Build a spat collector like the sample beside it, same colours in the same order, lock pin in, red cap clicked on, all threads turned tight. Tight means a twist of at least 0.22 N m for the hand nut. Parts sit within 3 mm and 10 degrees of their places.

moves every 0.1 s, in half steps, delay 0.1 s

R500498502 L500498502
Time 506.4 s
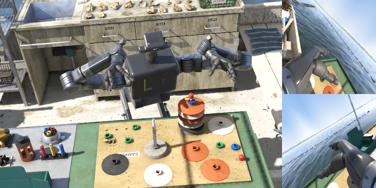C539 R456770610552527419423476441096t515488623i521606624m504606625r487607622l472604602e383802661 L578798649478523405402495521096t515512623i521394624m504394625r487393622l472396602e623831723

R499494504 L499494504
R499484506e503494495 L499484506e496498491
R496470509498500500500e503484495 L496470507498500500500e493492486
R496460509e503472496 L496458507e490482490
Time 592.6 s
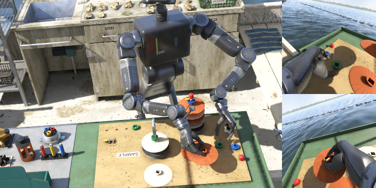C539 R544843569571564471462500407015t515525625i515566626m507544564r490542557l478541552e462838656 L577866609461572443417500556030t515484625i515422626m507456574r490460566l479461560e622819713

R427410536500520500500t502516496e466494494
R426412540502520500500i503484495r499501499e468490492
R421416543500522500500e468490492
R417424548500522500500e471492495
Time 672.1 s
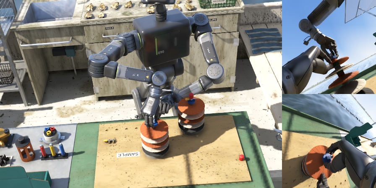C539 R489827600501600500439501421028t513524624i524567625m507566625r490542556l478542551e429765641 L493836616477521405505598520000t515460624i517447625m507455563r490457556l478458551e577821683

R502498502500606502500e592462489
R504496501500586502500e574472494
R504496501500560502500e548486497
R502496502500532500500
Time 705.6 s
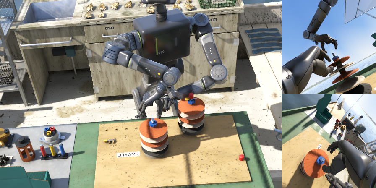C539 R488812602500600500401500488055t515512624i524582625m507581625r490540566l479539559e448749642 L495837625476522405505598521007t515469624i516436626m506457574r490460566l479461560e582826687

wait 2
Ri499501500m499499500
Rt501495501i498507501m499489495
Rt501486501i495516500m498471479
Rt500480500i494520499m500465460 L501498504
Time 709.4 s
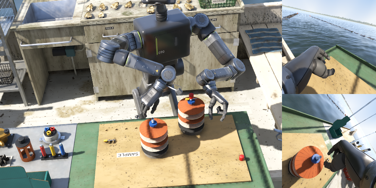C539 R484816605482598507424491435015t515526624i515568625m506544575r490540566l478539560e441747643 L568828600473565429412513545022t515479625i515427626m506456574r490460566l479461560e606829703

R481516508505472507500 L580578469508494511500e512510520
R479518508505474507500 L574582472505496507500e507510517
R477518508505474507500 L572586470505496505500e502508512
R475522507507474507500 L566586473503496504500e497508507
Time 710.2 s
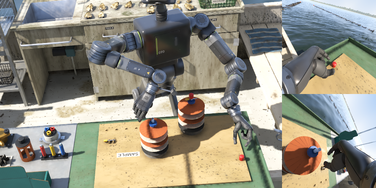C539 R474824607470595506455492411015t515526624i515568625m506544575r490540566l478539560e429750646 L596861589470567433409500541022t515479625i515427626m506456574r490460566l479461560e608832708

R459536510505474507500e445540510 L508510499
R453542511505472507500e433554514
R449544511505472507500e428564519
R444548514505474505500e422572529 L500496502
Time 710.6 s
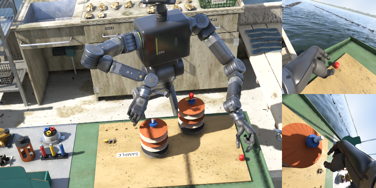C539 R466832608464593504473494404015t515526624i515568625m506544575r490540566l478539560e419758648 L599865588470567432409500541022t515479625i515427626m506456574r490460566l479461560e607833708

R438552516505476505500e420574539
R434554518505476505500e424570549
R432554519505478505500e429558556
R433552521503482506500e436554559
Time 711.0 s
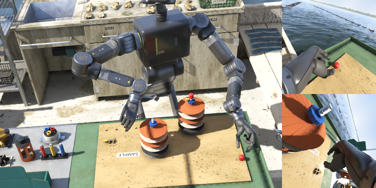C539 R454842611460592501491497400015t515526624i515568625m506544575r490540566l478539560e403772655 L599865587470567432409500541022t515479625i515427626m506456574r490460566l479461560e607832708

R431550523503486506500e440546562
R431548525503488504500e444538571
R431548525502490502500
R434544527500492502500
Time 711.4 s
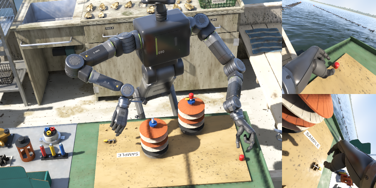C539 R440853614457590498502499400015t515526624i515568625m506544575r490540566l478539560e391781667 L599865587470567432409500541022t515479625i515427626m506456574r490460566l479461560e607833708

R444534525
R457526522500498500500
R471518518
R481508510
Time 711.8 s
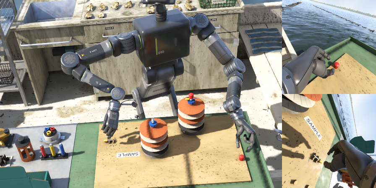C539 R428861619456590497506500400015t515526624i515568625m506544575r490540566l478539560e383785679 L599865588470567432409500541022t515479625i515427626m506456574r490460566l479461560e607833708

R493502505
hold
hold
hold
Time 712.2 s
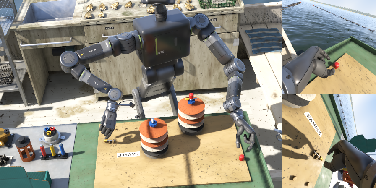C539 R425862620457590497506500400015t515526624i515568625m506544575r490540566l478539560e382785682 L599865588470567432409500541022t515479625i515427626m506456574r490460566l479461560e607833708

R498510500
R494524499500500502500
R489536498
R491536498
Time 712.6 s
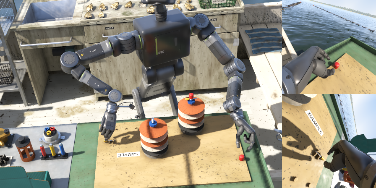C539 R424866620456590498506500400015t515526624i515568625m506544575r490540566l478539560e383785681 L599865588470567432409500541022t515479625i515427626m506456574r490460566l479461560e607833708

R496532499
R500522500
R500512502
hold
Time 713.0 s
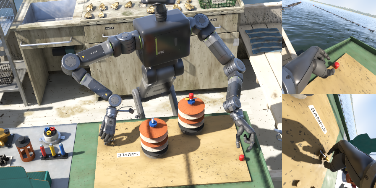C539 R423872619456590498506500400015t515526624i515568625m506544575r490540566l478539560e384786678 L599865587470567432409500541022t515479625i515427626m506456574r490460566l479461560e607833708

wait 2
Rt500505500i500495500
hold
Ri500494500
Rt500504500i501494500
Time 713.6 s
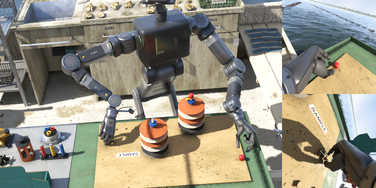C539 R423872619456590498506500400010t515529624i515564626m506544575r490540566l478539560e384786678 L599865587470567432409500541022t515479625i515427626m506456574r490460566l479461560e607833708

Rt500503500i501494500
Rt500503500i501494500
Rt500504500i501494500
Rt499500500i500498499
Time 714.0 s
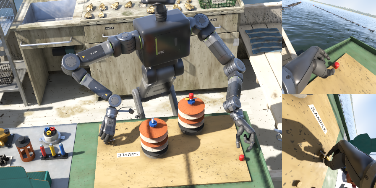C539 R423872619456590497506500400003t515533624i516558626m506544575r490540566l478539560e384786678 L599865587470567432409500541022t515479625i515427626m506456574r490460566l479461560e607833708

Rt500504499i500494498m500500498r500500499l500500499
Rt501507498i501493497m500500497r500500497l501500497
R502490502
R502476502t500508498i501493498m500500497r500500497
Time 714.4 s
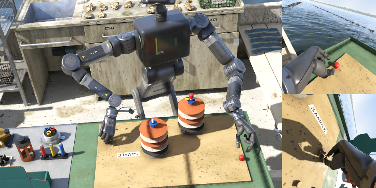C539 R423872619456590498506500400002t515533624i516556626m506544573r490540565l479539559e384786678 L599865587470567432409500541022t515479625i515427626m506456574r490460566l479461560e607833708

R510462498500492500500t500508498m500500497r500500497l500500498
R521450492500480500500m500500497l500500498
R536442483500468500500m500500497r500500497l500500498
R543438478500464500500m500500497r500500497l500501498
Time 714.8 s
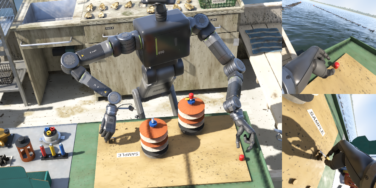C539 R425866618456590495512500401001t515534624i516556626m506544570r491540562l479540556e383785681 L599865587470567432409500541022t515479625i515427626m506456574r490460566l479461560e607833708

R548436473500460500500
R551436468500460500500m500500497r499501498l500501498
R552436464500460500500
R556436461500460500500
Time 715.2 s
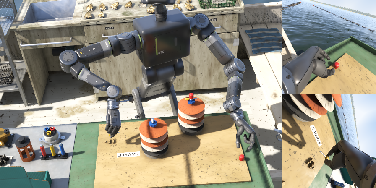C539 R434854612459590484537501407001t515534624i516556626m506544567r490540559l479541554e382785683 L599865588470567432409500541022t515479625i515427626m506456574r490460566l479461560e607833708

R558438461500460500500r500502499
R560440460500460500500
R561440458500458498500
R563442458500460498500
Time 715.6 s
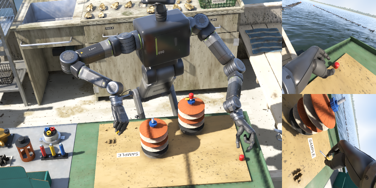C539 R446842604465590473562501421001t515534624i516556626m507544565r490542558l478541553e384783679 L599865588470567432409500541022t515479625i515427626m506456574r490460566l479461560e607833708

R565444457500460500500
R568450459500460500500
R568452461498458500500
R569458465498460500500
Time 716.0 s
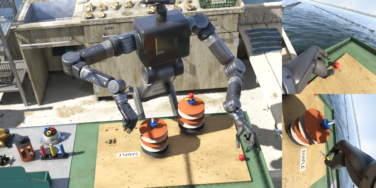C539 R459831594474590465581501441001t515534624i516556626m507544565r490542557l478541553e389779670 L599865587470567432409500541022t515479625i515427626m506456574r490460566l479461560e607833708

R572464470500460500500
R573472474500460500500
R574478480500460500500
R569488489500462500500
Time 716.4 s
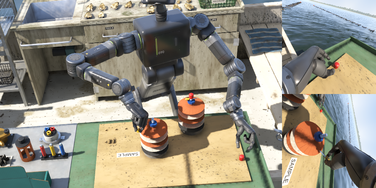C539 R473824587484590459594501466001t515534624i516556626m507544565r490542557l478541553e396776661 L599865587470567432409500541022t515479625i515427626m506456574r490460566l479461560e607833708

R562496497500466498500
R543500502500474498500
R525500505498484500500
hold
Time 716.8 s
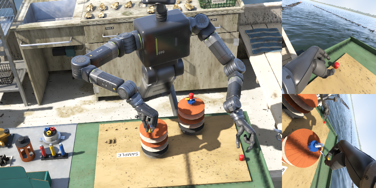C539 R486823586495590457599500489001t515534624i516556626m507544565r490542557l478541553e403775654 L599865587470567432409500541022t515479625i515427626m506456574r490460566l479461560e607833708

hold
hold
hold
R503498506502504498500
R504498509502506498500
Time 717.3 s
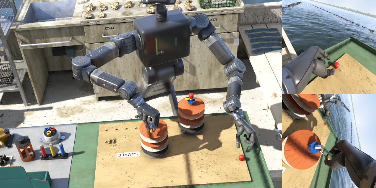C539 R487824586496590456600501491001t515534624i516556626m507544565r490542557l478541553e404775654 L599865588470567432409500541022t515479625i515427626m506456574r490460566l479461560e607833708

R504498511502506500500
R504496511500504500500
R502498512
R503498514500502500500
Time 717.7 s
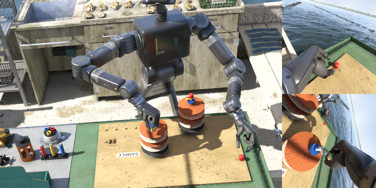C539 R488824587495590457599500488001t515534624i516556626m507544565r490542557l478541553e403775654 L599865587470567432409500541022t515479625i515427626m506456574r490460566l479461560e607833708

R502498512t502508498m500501499
R502496512
R502498510
hold
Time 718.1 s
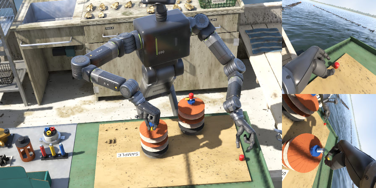C539 R488824589495590457599500487002t516534624i516556626m507545564r490542557l478541553e403775655 L599865587470567432409500541022t515479625i515427626m506456574r490460566l479461560e607833708

hold
hold
R502498510 L496508489
R504496520 L491516473
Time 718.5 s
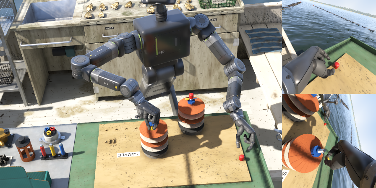C539 R488824590495590457599500487002t516534624i516556626m507545564r490542557l478541553e402775655 L599865587470567432409500541022t515479625i515427626m506456574r490460566l479461560e607833708

R504496524 L488524466
R505496526 L490524467
R502498524 L492526477
R502498524 L495520485
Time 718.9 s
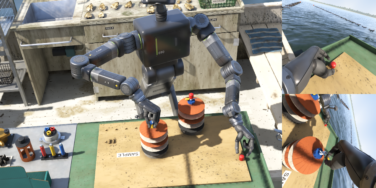C539 R488824593495590457599500487002t516534624i516556626m507545564r490542557l478541553e401775656 L597870581470567433409500541022t515479625i515427626m506456574r490460566l479461560e601832702

R504496522 L499512494
R505496515
R504496509
R501498506
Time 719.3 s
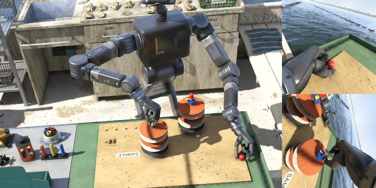C539 R488824597495590457599500487002t516534624i516556626m507545564r490542557l478541553e400775657 L596873579470567432409500541022t515479625i515427626m506456574r490460566l479461560e598832699

hold
hold
hold
hold
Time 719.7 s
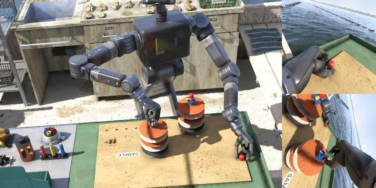C539 R488824597495590457599500487002t516534624i516556626m507545564r490542557l478541553e400775657 L596873579470567432409500541022t515479625i515427626m506456574r490460566l479461560e598832699

Rt500506498i501494498 Lt500494500i500503500
Rt500502499i500498499 Lt500492500i500506500
Rt500499500i500501500
Rt501499500i500501500 Lt500493500i500506500
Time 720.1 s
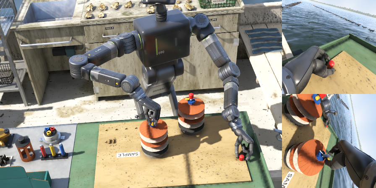C539 R488824597495590457599500487002t515534624i516557626m507545564r490542557l478541553e400775657 L596873579470567432409500541017t515475625i515429626m506457574r490460566l479461560e598832700

Rt501498500i500502500 Lt500494500i500506500
Rt501497500i500502500 Lt500494500i500506500
Rt500494500i499507500m500500502r500499501l500500501 Lt500496499i500504499
Rt499496500m500499505r500500503l500499504 Lt500492497i501508497m500500498r500500498l500500499
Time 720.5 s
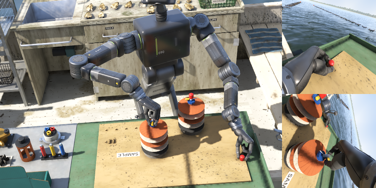C539 R488824597495590457599500487006t516531624i516559626m507545564r490542557l478541553e400775657 L596873579470567432409500541009t515469626i515434626m506457574r490460566l479461560e598832699

Rt499499500m500500504r500500504 Lt501488496i502512496m500500497r500500497l500500497
Rm500499506r500499503l500500503 Lt501488496l501500497
R502494502m500499505r500500502l500500502 L501496504t501487496i502512497m500500497r500500497
R502480500r500500502 L501484504m500500497r500500497l501499498
